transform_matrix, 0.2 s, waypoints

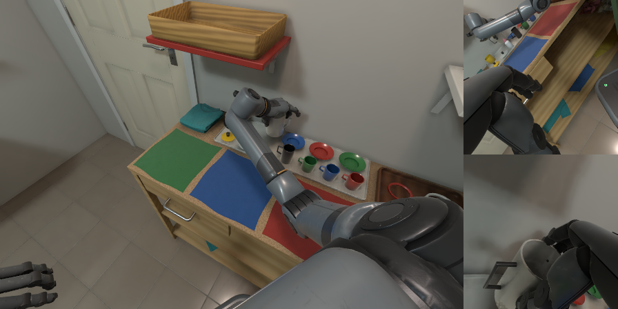R 584 -482 122, 12 -34 -93, -6 -94 34, 66, tips 22 5 124, 28 90 124, 6 84 124, -19 118 117. L 312 280 183, 1 0 -100, -17 99 0, 96, tips 17 13 122, 29 -106 123, 6 -107 125, -18 -107 121. Base. Head -28 48. Camera 120 -37 604, 59 -31 -74, -47 -88 0
right matrix: 0.992 -0.057 0.116 0.584 -0.014 -0.939 -0.343 -0.482 0.128 0.339 -0.932 0.122; gripper: 0.066; thumb: 0.022 0.005 0.124; index: 0.028 0.090 0.124; middle: 0.006 0.084 0.124; ring: -0.019 0.118 0.117
left matrix: -0.986 -0.167 0.005 0.312 -0.167 0.986 -0.001 0.280 -0.005 -0.002 -1.000 0.183; gripper: 0.096; thumb: 0.017 0.013 0.122; index: 0.029 -0.106 0.123; middle: 0.006 -0.107 0.125; ring: -0.018 -0.107 0.121
base: 0.000 0.000 0.000
head: -0.490 0.839

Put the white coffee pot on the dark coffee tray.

right matrix: 0.990 0.023 0.141 0.551 0.070 -0.938 -0.339 -0.496 0.125 0.346 -0.930 0.127; gripper: 0.051; thumb: 0.024 0.037 0.120; index: 0.027 0.079 0.126; middle: 0.006 0.071 0.122; ring: -0.019 0.118 0.116
left matrix: -0.986 -0.167 0.006 0.312 -0.167 0.986 0.000 0.280 -0.006 -0.002 -1.000 0.183
head: -0.488 0.838
